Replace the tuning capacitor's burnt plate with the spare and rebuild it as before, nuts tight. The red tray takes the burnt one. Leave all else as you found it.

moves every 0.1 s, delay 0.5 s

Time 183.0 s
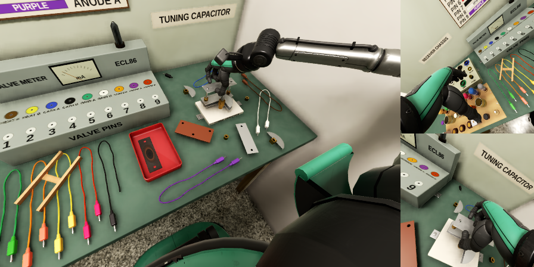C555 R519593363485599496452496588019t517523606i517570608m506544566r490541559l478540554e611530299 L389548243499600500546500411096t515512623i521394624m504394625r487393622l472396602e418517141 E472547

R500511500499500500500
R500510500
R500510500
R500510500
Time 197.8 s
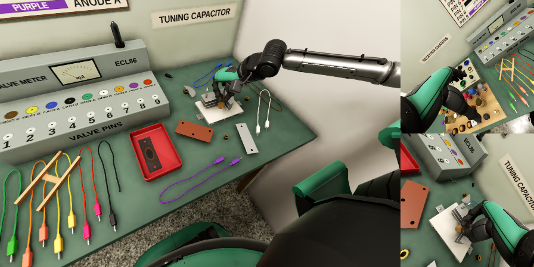C555 R528598358507599509426499567004t515535624i523548623m506560626r490543556l478542551e614533294 L389548243499600500546500411096t515512623i521394624m504394625r487393622l472396602e418517141 E472547

Rt500495500i501513502m500504500l500499503
Rt500497500r500498507l501498505
Ri500505501l500499504
R500497500
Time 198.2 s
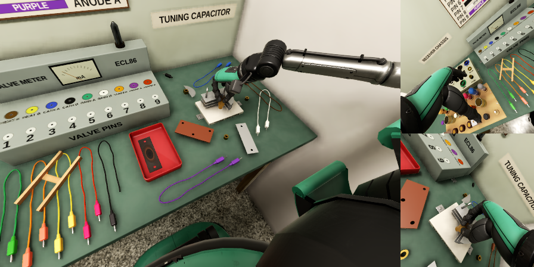C555 R527598358507599509426499567008t515533624i523550623m506562626r490543556l478542551e614533294 L389548243499600500546500411096t515512623i521394624m504394625r487393622l472396602e418517141 E472547

R500492500i500502500m500499499r500500502l500500502
R500483500r500500502
R500475500m500499500l500500502
R500471499r500500502
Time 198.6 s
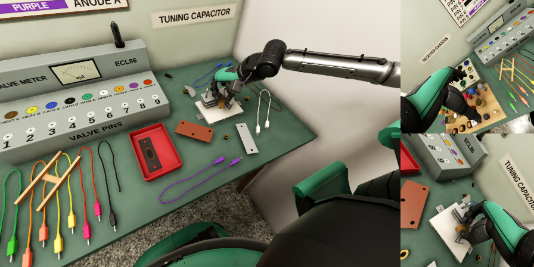C555 R527598358507599509426499567021t515528624i524563625m506567626r490541560l478540554e614533294 L389548243499600500546500411096t515512623i521394624m504394625r487393622l472396602e418517141 E472547

R500471499t500501500i500499500m500499500l501499502
R501477495499498501500t500502500l501500501
R502486489499495501500t500507499i499497500m500497499r500500498l501500499
R504500478498491502500t500499500i499500500m500501500r499500500l501500500
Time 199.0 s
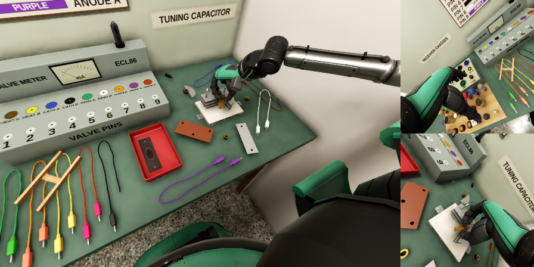C555 R528595358507599509425499567022t515528624i524565625m506566625r490541564l478540558e615532294 L389548243499600500546500411096t515512623i521394624m504394625r487393622l472396602e418517141 E472547

R505511467497487502500t500503499i500498499m500498499r500500499l500500499
R506523459496484502500t500498501i501500500m500500501r500500501l500500501e513506474
R506530457495483502500t500502500i500499500m500499500e511507474 Le500500500
R506534459495483502500t501506498i499497499m500498499r500500498l500500499
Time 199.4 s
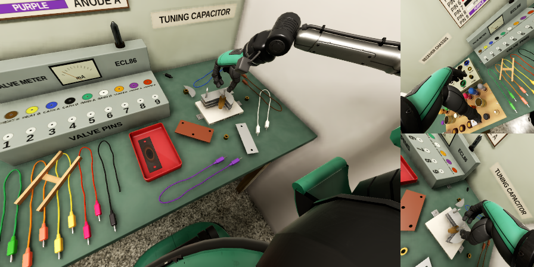C555 R528584357506599509425499566021t515529624i524565625m506565625r490541566l479539560e616531292 L389548243499600500546500411096t515512623i521394624m504394625r487393622l472396602e418517141 E472547

R505533464496485502500t500499500i500500501m500499500r499500500l500499500
R505533470496488501500i500501501r500500501l500500501
R503526480498492500500m500501501l500500501
R502518489499495500500
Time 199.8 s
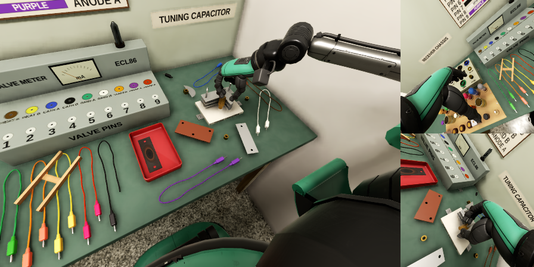C555 R530587345503600506415499553016t515532624i524563625m506564625r490540565l479539559e620532284 L389547243499600500546500411096t515512623i521394624m504394625r487393622l472396602e418517141 E472547

R501512495
hold
R500502500
hold
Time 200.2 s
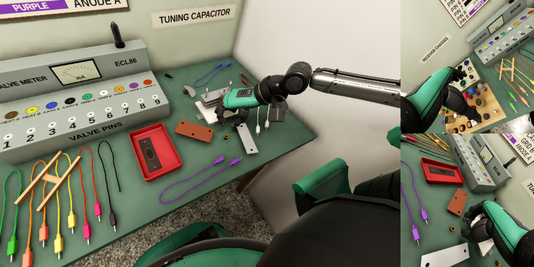C555 R532601330500600501406499534015t515532624i524563626m506563625r490540566l479539559e623534277 L389548243499600500546500411096t515512623i521394624m504394625r487393622l472396602e418517141 E472547

hold
hold
R500502500
R500506500
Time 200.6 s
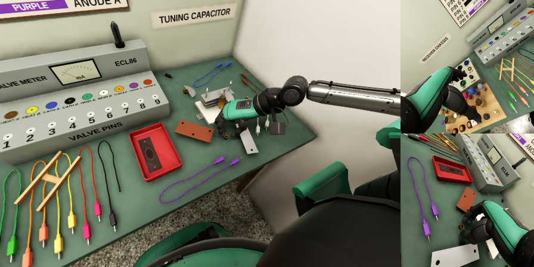C555 R532606327499600500405499530017t515530624i523563626m506563625r490540566l478539560e623533277 L389548243499600500546500411096t515512623i521394624m504394625r487393622l472396602e418517141 E472547

R500509500
R500510500t500502500i500496500m500497500
R500508500t500505500i500494500m500495500
R500506500i500494499m500495500
Rt500504500i500493499m500495500
R500501500t500499500i500494500m500495500
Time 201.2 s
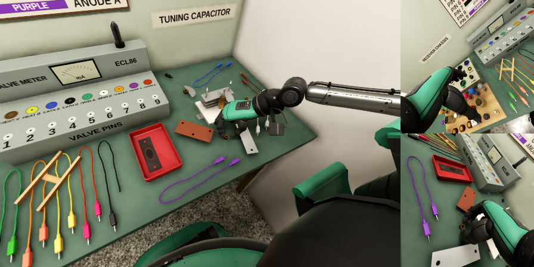C555 R532608327499600500405499530017t515530624i523563626m506563625r490540566l479539560e623533277 L389548243499600500546500411096t515512623i521394624m504394625r487393622l472396602e418517141 E472547

Rt500502499i500499499m500499499r500500499
Rt501508498i499499499m500499499r500500497l500500498
Rl501500497
Rm500498499r500500497
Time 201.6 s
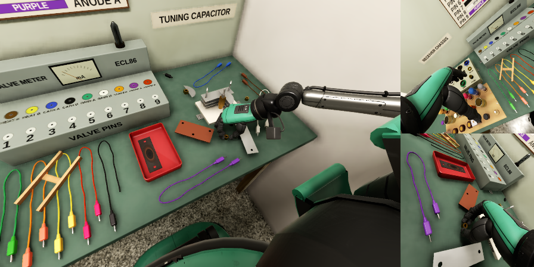C555 R532611327499600500405500530009t515534624i523558626m506559625r490540566l479539560e622533279 L389548243499600500546500411096t515512623i521394624m504394625r487393622l472396602e418517141 E472547

Ri500497499m500497499r500500497l501501497
Rt500505499r500500497
Ri499496499r500500497l500500498
Rl500500498
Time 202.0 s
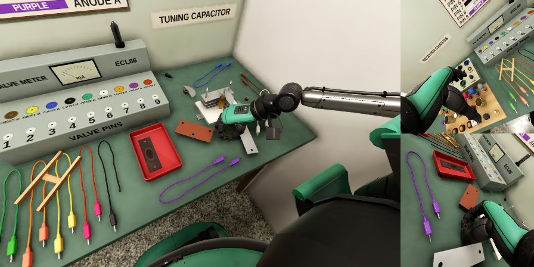C555 R532611327499600500405499530007t515534624i524556625m506557625r490540565l478539559e622533279 L389548243499600500546500411096t515512623i521394624m504394625r487393622l472396602e418517141 E472547

hold
Rt501506498r499501498l500501499
hold
hold
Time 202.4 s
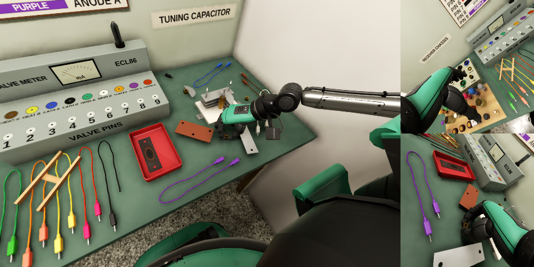C555 R532611327499600500405499530006t515535624i524556625m506558625r490540561l479540556e622533279 L389548243499600500546500411096t515512623i521394624m504394625r487393622l472396602e418517141 E472547

hold
R500495500
R500489501
R499481502
R497474505499501500500
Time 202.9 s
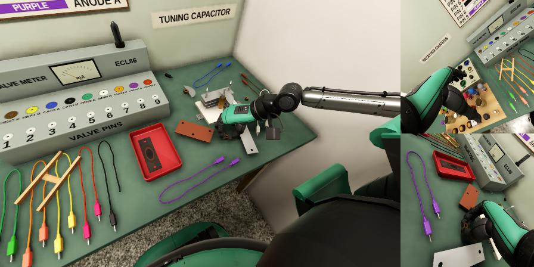C555 R532611327499600500405499530006t515535624i523556626m506558625r490541559l479540553e622533279 L389548243499600500546500411096t515512623i521394624m504394625r487393622l472396602e418517141 E472547

R493467513499504500500
R489463522500507500500
R485465530500509500500
R481469535500510500500
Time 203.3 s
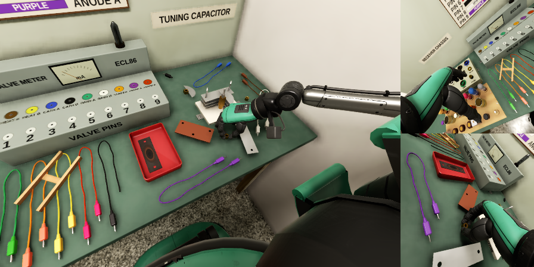C555 R532609327499600500405499530007t515535624i523556626m506558625r490541558l478541553e622533278 L389548243499600500546500411096t515512623i521394624m504394625r487393622l472396602e418517141 E472547

R479474539500512500500
R479478540500513500500
R480484539500512500500
R482490535501511500500
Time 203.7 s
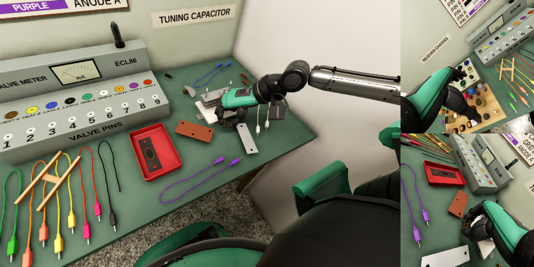C555 R530597332499600499406500535007t515535624i523556626m506558625r490541558l478541553e622533279 L389548243499600500546500411096t515512623i521394624m504394625r487393622l472396602e418517141 E472547

R485496528501508500500
R489501520501506500500e488495516
R494504512501504500500
R498504506
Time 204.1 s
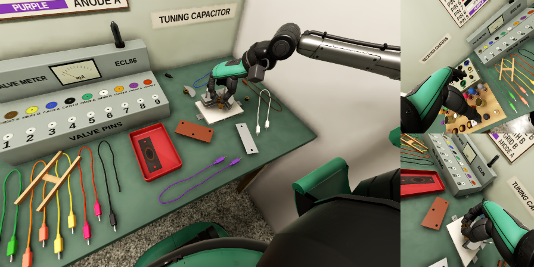C555 R522586347500600499413500549006t515535624i523556626m506558625r490541558l478541553e616532292 L389548243499600500546500411096t515512623i521394624m504394625r487393622l472396602e418517141 E472547

hold
hold
hold
hold
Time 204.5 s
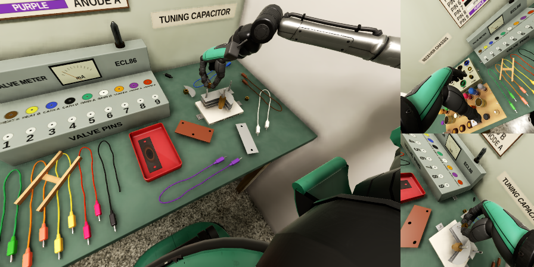C555 R515584358500600499419500559006t515535624i523556626m506558625r490541558l478541553e608530302 L389548243499600500546500411096t515512623i521394624m504394625r487393622l472396602e418517141 E472547

R500502500499500500500
R500504500
R500505500499500501500
R500504500
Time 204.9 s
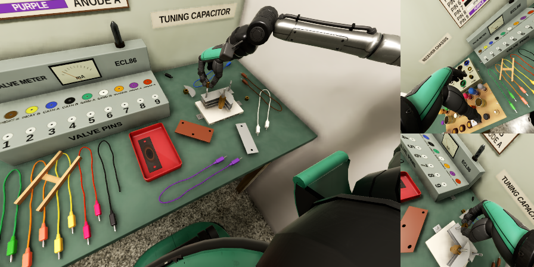C555 R515585360500600500420500561006t515535624i523556626m506558625r490541558l478541553e608530303 L389547243499600500546500411096t515512623i521394624m504394625r487393622l472396602e418517141 E472547

R500504500
R500505500
R500510500
R500516500
R500519500
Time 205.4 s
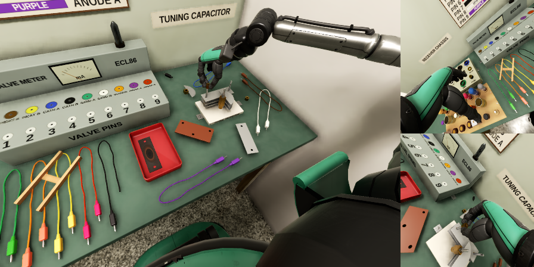C555 R515587360499600499420500561006t515535624i523556626m506558625r490541558l478541553e607530303 L389547243499600500546500411096t515512623i521394624m504394625r487393622l472396602e418517141 E472547

R500519500
R500513500
R500507499
hold
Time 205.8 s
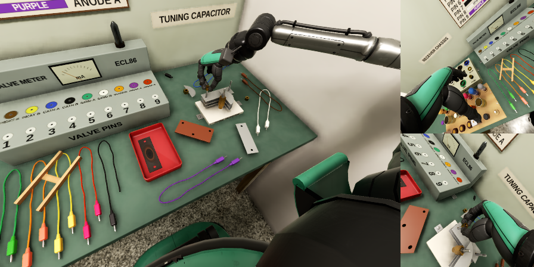C555 R515589360499600499420500561006t515535624i523556626m506558625r490541558l478541553e607531303 L389547243499600500546500411096t515512623i521394624m504394625r487393622l472396602e418517141 E472547

hold
hold
R500501500t500503499i500498499m500498499
Rt500499500i500499500m500499500
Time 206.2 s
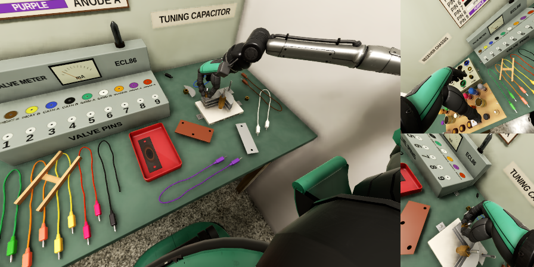C555 R514596360499600498421500561006t515535624i523556626m506558625r490541558l478541553e607532304 L389547243499600500546500411096t515512623i521394624m504394625r487393622l472396602e418517141 E472547

Ri500501500m500501500
R500499500t500499500i500502500m500502500
Rt500498500i500503500m500503500
Rt500497500i500503500m500503500
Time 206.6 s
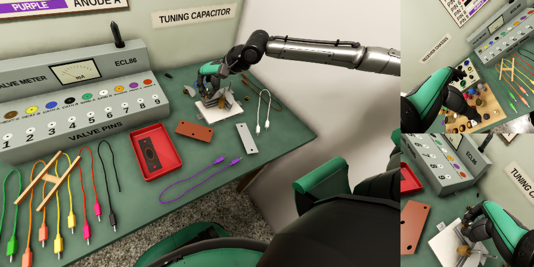C555 R514597360499600499421500561007t515535624i523556626m506558625r490541558l478541553e607532304 L389547243499600500546500411096t515512623i521394624m504394625r487393622l472396602e418517141 E472547

Rt500497500i500504500m500504500r500500501
Ri500505500r500499503l500500502
Ri500503500r500498503
R500496500r500498503
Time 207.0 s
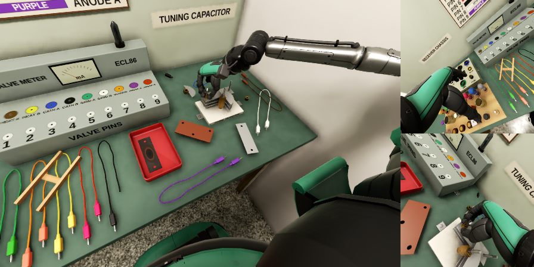C555 R514597360499600499421500561010t515533624i524558626m506559625r490541558l478541553e607532304 L389547243499600500546500411096t515512623i521394624m504394625r487393622l472396602e418517141 E472547

R500490500r500500502l500500502
R500480500r500500502
R500470500r500500502
R501468504500501500500r500500502l500500502
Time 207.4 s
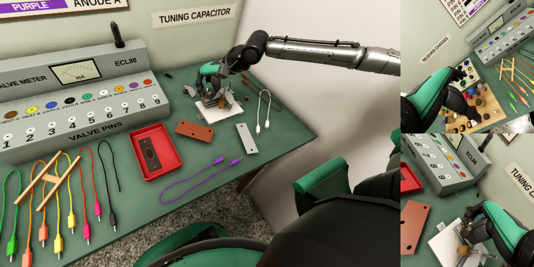C555 R514597360499600499421500561017t515530624i524563626m506563625r490540560l478541554e607532304 L389547243499600500546500411096t515512623i521394624m504394625r487393622l472396602e418517141 E472547

R505474510500502500500
R511485521500505500500r500501501
R518494533500508500500r500501501l501499501
R526503539500510499500r500501501
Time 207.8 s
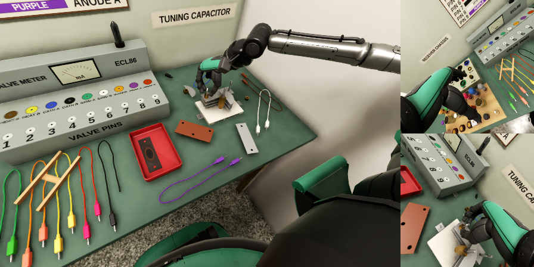C555 R514592360499600499420500561018t515530624i524563626m506564626r490539563l478541557e607531303 L389547243499600500546500411096t515512623i521394624m504394625r487393622l472396602e418517141 E472547

R533510538500511499500
R539516530500513500500l500499501
R544520520500513500500
R546524509501513500500
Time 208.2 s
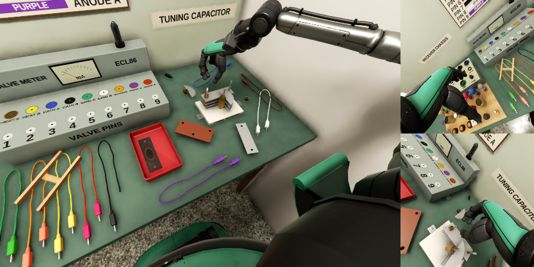C555 R517583366499600499423499564018t515530624i524563626m506564626r490540565l478540558e607530303 L389548243499600500546500411096t515512623i521394624m504394625r487393622l472396602e418517141 E472547

R546525499501512499500
R544526491500511499500
R539526487500509499500
R531524487500507500500
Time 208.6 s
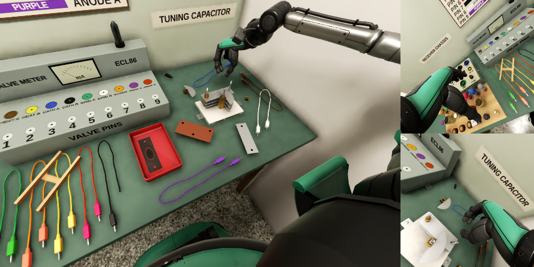C555 R531587380499600498435500576018t515530624i524563626m506564626r490540566l478539559e607531303 L389548243499600500546500411096t515512623i521394624m504394625r487393622l472396602e418517141 E472547

R521520489500504500500
R513516492500502500500
R506511496
R502507499500501500500
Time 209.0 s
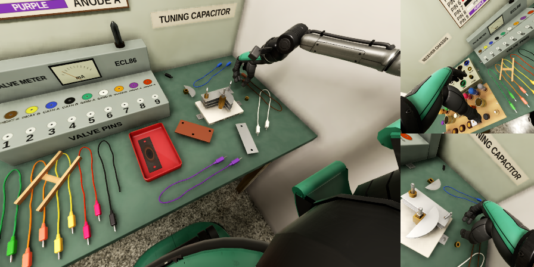C555 R549598379499600499448500585018t515530624i524563626m506564626r490540566l478539560e613532295 L389547243499600500546500411096t515512623i521394624m504394625r487393622l472396602e418517141 E472547

hold
hold
hold
R500502500
